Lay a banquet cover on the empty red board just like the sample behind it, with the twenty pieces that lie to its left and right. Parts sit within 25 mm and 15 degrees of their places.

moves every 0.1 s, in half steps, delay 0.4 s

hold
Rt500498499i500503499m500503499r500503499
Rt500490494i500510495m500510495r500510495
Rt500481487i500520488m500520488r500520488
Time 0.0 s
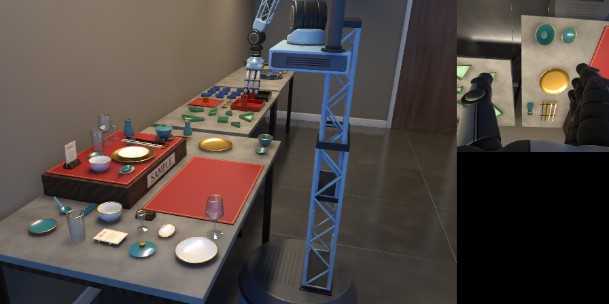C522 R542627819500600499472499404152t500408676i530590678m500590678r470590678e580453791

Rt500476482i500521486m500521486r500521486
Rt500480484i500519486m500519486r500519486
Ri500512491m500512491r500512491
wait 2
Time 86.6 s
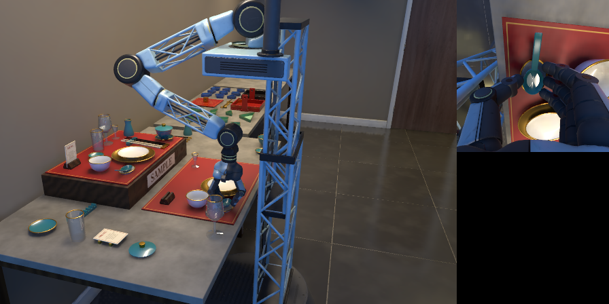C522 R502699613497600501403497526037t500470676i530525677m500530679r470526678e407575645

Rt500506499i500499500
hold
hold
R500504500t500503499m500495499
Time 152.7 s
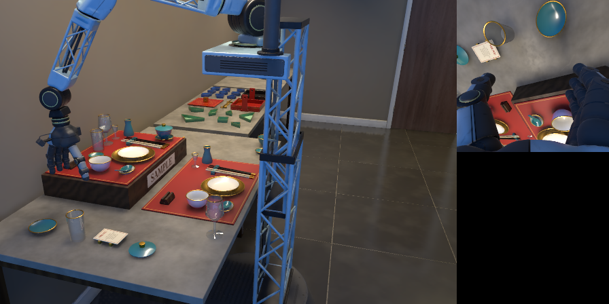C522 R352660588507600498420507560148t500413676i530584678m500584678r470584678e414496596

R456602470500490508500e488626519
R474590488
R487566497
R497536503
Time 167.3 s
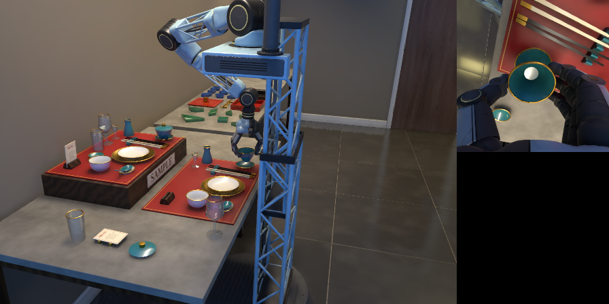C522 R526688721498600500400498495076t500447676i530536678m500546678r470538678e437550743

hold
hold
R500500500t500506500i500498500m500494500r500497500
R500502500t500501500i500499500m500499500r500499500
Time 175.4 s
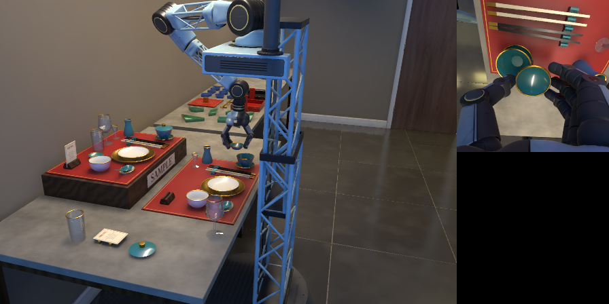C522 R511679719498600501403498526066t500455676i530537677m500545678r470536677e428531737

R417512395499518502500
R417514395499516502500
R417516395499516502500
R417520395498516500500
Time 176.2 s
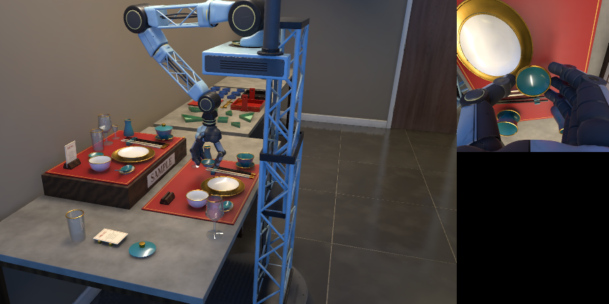C522 R479683677498600501412498548066t500455676i530537677m500545678r470536677e407529705

R462548452500508500500
R478544477
R494534493
R500524500499500502500
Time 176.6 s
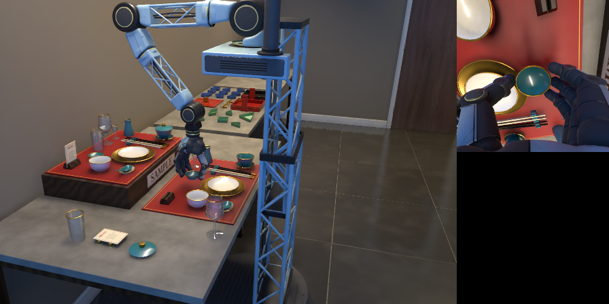C522 R461691654499600501419498559066t500455676i530537677m500545678r470536677e399530682

hold
hold
hold
hold
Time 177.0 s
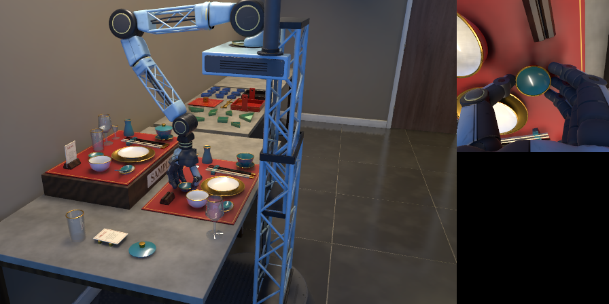C522 R457700649499600501421498561066t500455676i530537677m500545678r470536677e399536679

R500500500t500504500m500494500
Rt500501500m500498500
R500498500t500499500m500501500
Ri500501500r500501500
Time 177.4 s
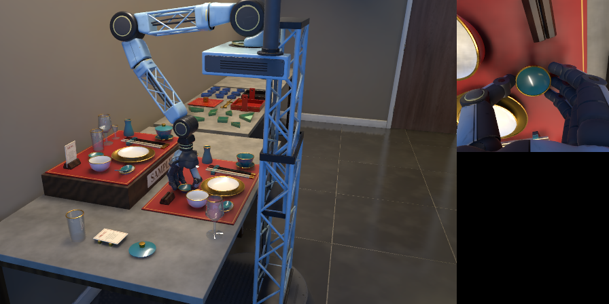C522 R457701649498600501421498561067t500455676i530537677m500545678r470536677e399537680

Rt500499500i500502500m500501500r500502500
Rt500499500m500501500
Rt500496500i500504500m500503500r500504500
Rt500493500i500509501m500506500r500509501
Rt500490500i500514501m500509500r500514501
Rt500489500i500515501m500511500r500515501
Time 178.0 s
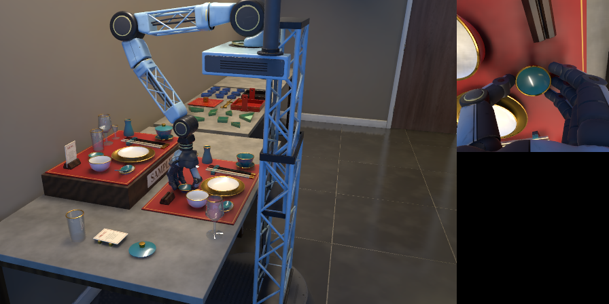C522 R457700649498600501421498561069t500454676i530537677m500547678r470537677e399536680

Rt500488500i500514500m500511500r500514500
Rt500488500i500513500m500511500r500513500
hold
Rt500495500m500504499r500506500
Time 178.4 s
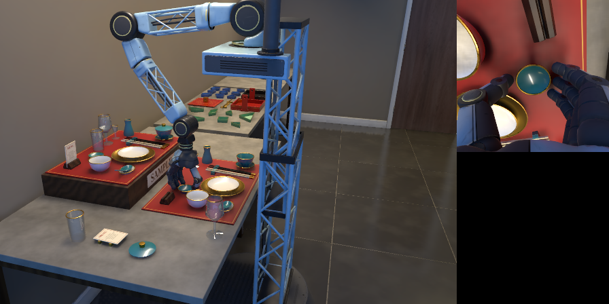C522 R457700649498600501421498561083t500447676i530548678m500554679r470548678e399536680

Rm500500499
Ri500501500
Rm500499500
hold
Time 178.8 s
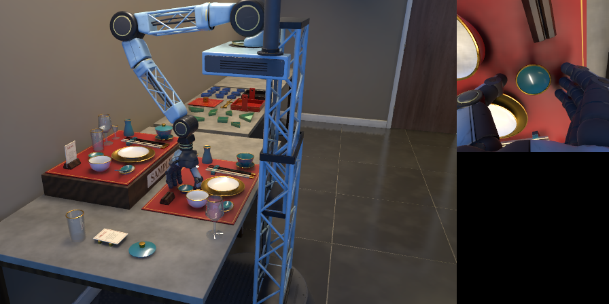C522 R457700649498600501421498561107t500435676i530562678m500565679r470562678e399536680

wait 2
R500498500
R500482500
R499462494
R491442473500494502500
R480430449499486504500
R466432420499478506500
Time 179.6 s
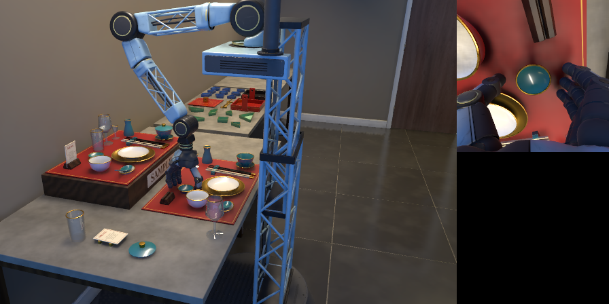C522 R457700649498600501421498561107t500434676i530563678m500564678r470564678e399535680

R457444399500472508500
R448458389498468509500
R442466387498466507500
R434474388495466505500
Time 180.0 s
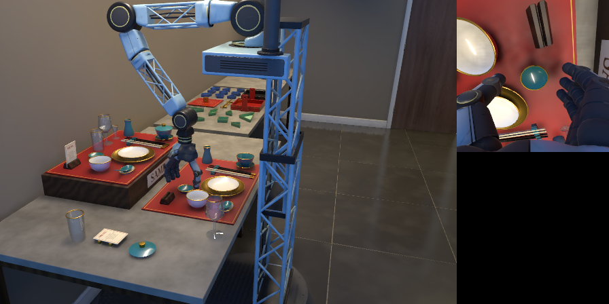C522 R455689644496600500418497557107t500434676i530563678m500564678r470564678e397526674

R429478392495466505500
R421482396495464503500
R416482399497464503500
R410486402496464501500
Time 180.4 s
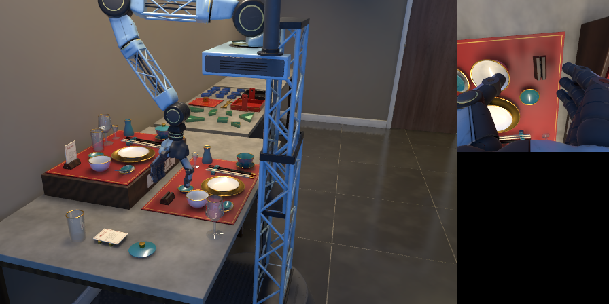C522 R443679619491600497407492535107t500434676i530563678m500564678r470564678e398508641

R408488407498464499500
R401488413499464496500
R395486416501464496500
R392488421505464495500
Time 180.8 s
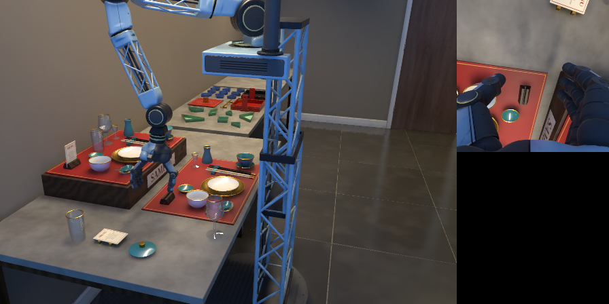C522 R427676598490599492401491511107t500434676i530563678m500564678r470564678e404496621

R391488425505464497500
R389490432508464498500
R386492439510466500500
R388492445511468502500
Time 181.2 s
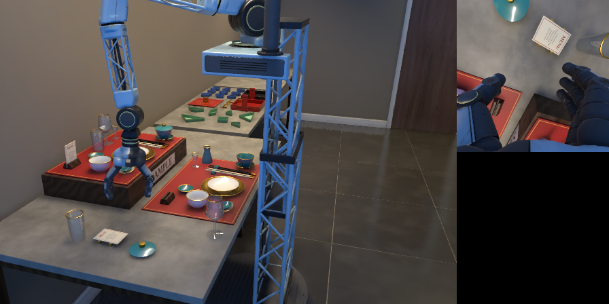C522 R409674581495599489401494488107t500434676i530564678m500564678r470564678e410490606

R396496451509472504500
R420500468507478504500
R448504482503486503500
R475504492501494504500
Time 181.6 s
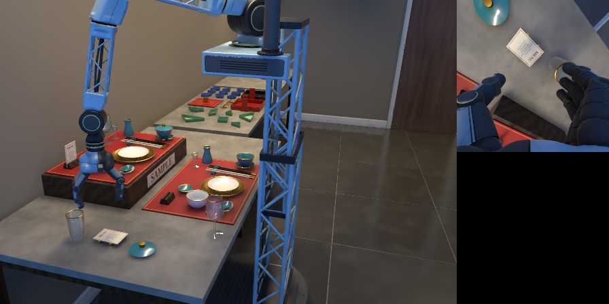C522 R383671565500600495409498459107t500434676i530564678m500564678r470564678e421495584

hold
R500500500
hold
R500502502t500502500i500499500m500498500r500499500
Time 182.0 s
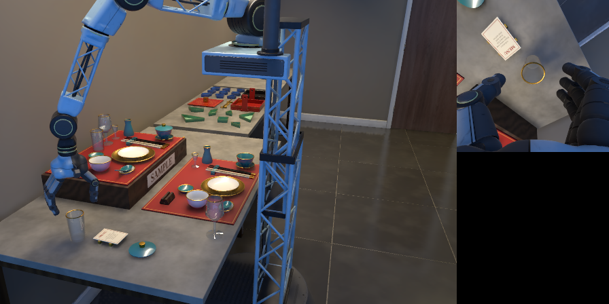C522 R368672558499600499415499447107t500434676i530564678m500564678r470564678e422502581

R503514503t500505500i500495500m500494500r500495500
R505530505t500509500i500492500m500491500r500492500
R508546506500498500500t500511500i500489500m500489500r500489500
R506554507i500489500m500489500r500489500
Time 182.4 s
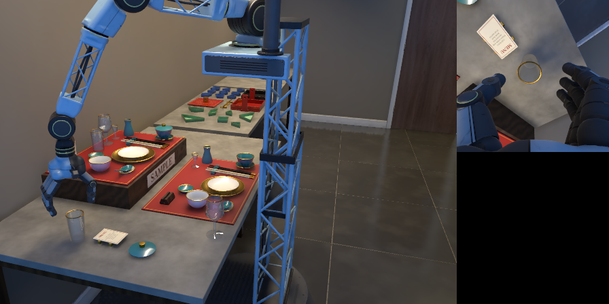C522 R368672558498600499415498447107t500434676i530564678m500564678r470564678e422502580

R503550505t500506500i500488500m500489500r500489500
R500538502498500500500t500505500i500488500m500489500r500489500
R500524500t500506500i500488500m500488500r500488500
R500516502t500508500i500488500m500488500r500488500
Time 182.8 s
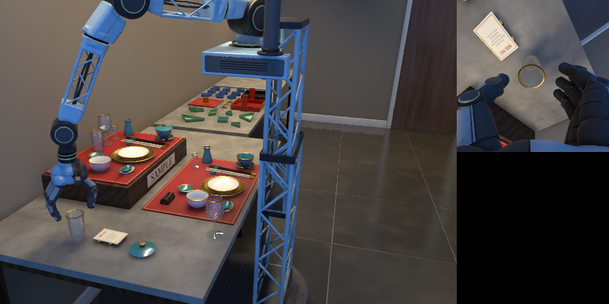C522 R369681559498600500416498446086t500444676i530553678m500553678r470553678e421509580

R500508500t500510500i500488500m500488500r500488500
Rt500511500i500489500m500489500r500488500
Rt500512500i500495500m500501500r500494500
Rt500504500i500499500m500499500r500499500
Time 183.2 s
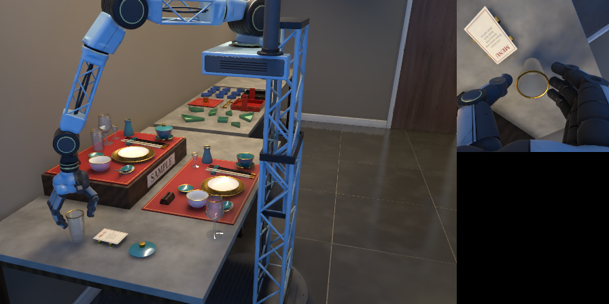C522 R369687560498600499416498446066t500450676i530539678m500539678r470540678e420515581

Rt500501499i500500499m500497499r500500499
Rt500502499i500498499m500492499r500499499
Rt500505498i500497499m500492498r500497499
Rt500506499
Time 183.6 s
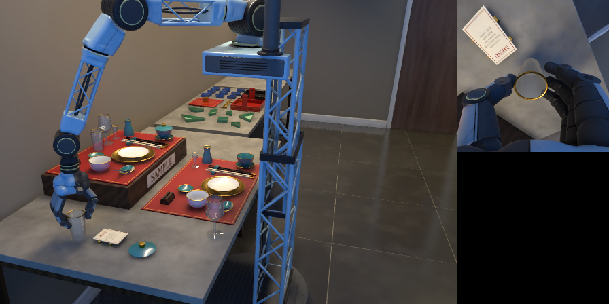C522 R369687560498600499416498446054t500459676i530530678m500536678r470530678e420515581

R500496502t500507499i500497500m500493499r500497500
R502480501m500492499
R507462504t500507499i500498500
R531446519i500498500m500490498r500498500
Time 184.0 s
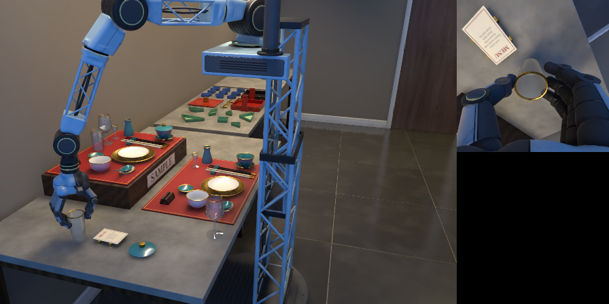C522 R369687560498600499416498446053t500458676i530528677m500534678r470529677e420515581

R559440539t500507499
R584448558
R599460571
R606476579
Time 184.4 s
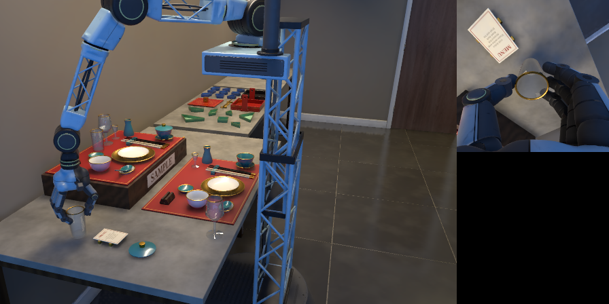C522 R371681561498600499416498446052t500459676i530526677m500535679r470527677e420507582

R603482586
R602488590
R599490593
R593494597
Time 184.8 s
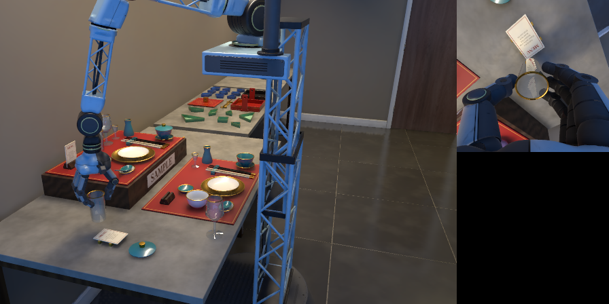C522 R388673573497600498416497446052t500459676i530525677m500535679r470525677e420494586

R590496602
R586498607e463502583
R582498608e461508592
R578498611
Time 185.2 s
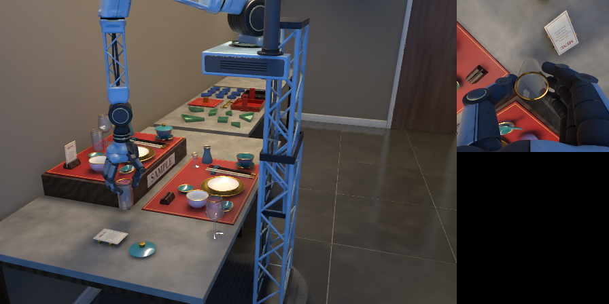C522 R411670594497600498416497446052t500459676i530525677m500535679r470525677e415485600

R573500614
R568500617
R564502620
R559506624
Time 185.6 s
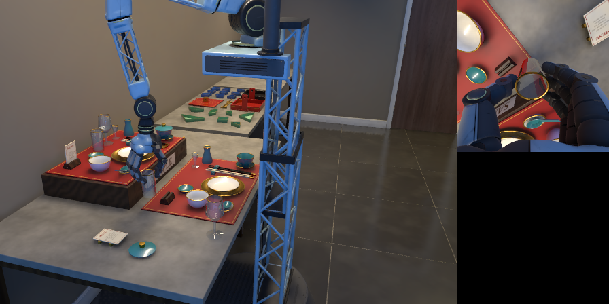C522 R428670617498600499416497446052t500459676i530525677m500535679r470525677e407486618

R555510625
R549514624
R544520623
R536532615
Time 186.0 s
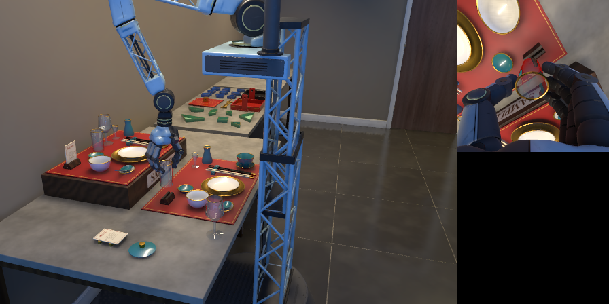C522 R441670641498600498416497446052t500459676i530525677m500535679r470525677e400493641

R527540596
R517544562
R508542531
R503534512
